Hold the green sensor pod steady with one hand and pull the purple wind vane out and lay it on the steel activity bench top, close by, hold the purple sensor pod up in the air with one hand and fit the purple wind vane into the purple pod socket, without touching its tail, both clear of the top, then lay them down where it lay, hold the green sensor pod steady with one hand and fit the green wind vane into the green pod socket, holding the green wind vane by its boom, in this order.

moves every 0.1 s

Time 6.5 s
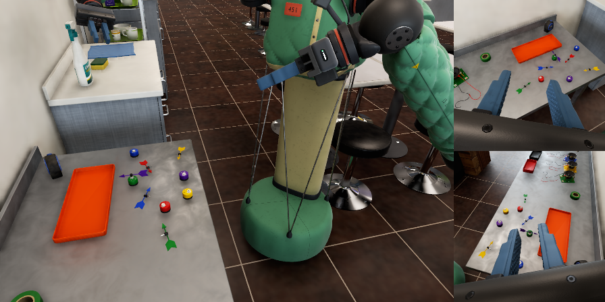C535 R408563486540549423423474442024e416524654 L517554383416551517533525591048e657605407

R510532475504485500500 L469533518502505498500
R509532476504485500500 L469532518502505498500
R510532477504485500500 L469531518502505498500
R510531477504485500500 L469531518502506498500
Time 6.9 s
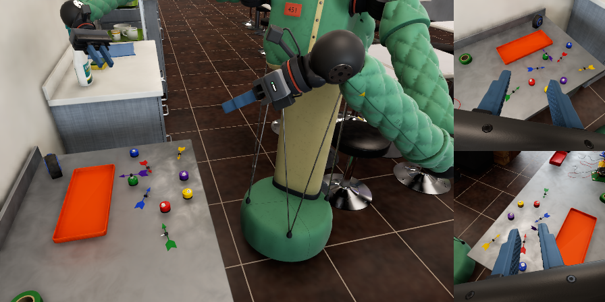C535 R411578475557553437438478425024e407537636 L503569391419553525542521588048e647612410

R509531477503486500500 L470531517502505498500
R509531477503486500500 L469531518503505498500
R509532477504485500500e488531447 L468532518502505498500
R508531477504485500500e490527445 L469532517502505498500
